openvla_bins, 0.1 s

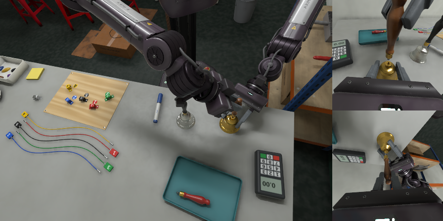R 204 -21 500, 78 23 59, -10 -87 48, 20. L 229 35 600, -55 82 17, -71 -57 42, 46. Camera 618, -15 -47 -87

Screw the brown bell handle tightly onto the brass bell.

127 129 128 128 128 128 34 128 128 128 128 128 128 99
